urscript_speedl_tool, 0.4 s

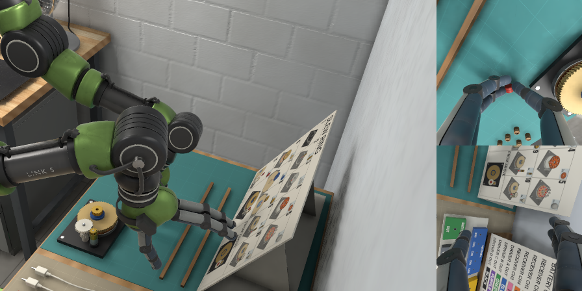R 23 627 511, 62 78 5, 78 -62 5, 126, tips 0 -75 146, 12 74 147, -12 74 147. L -73 833 776, 0 100 0, -97 0 -25, 4, tips 0 13 145, 12 -5 145, -12 -12 147. Camera 854, 7 62 78, 99 -11 0

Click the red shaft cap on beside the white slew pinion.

speedl(in_tool([0.000, 0.000, 0.000, 0.00, 0.00, 0.00]), a=5) # right
rq_move(0) # right
set_thumb([0.000, 0.000, 0.000]) # right
set_index([0.000, 0.000, 0.000]) # right
set_middle([0.000, 0.000, 0.000]) # right
speedl(in_tool([-0.001, 0.001, -0.017, 0.17, 0.60, -0.24]), a=5) # left
rq_move(255) # left
set_thumb([0.000, 0.000, 0.000]) # left
set_index([0.000, 0.000, 0.000]) # left
set_middle([0.000, 0.000, 0.000]) # left
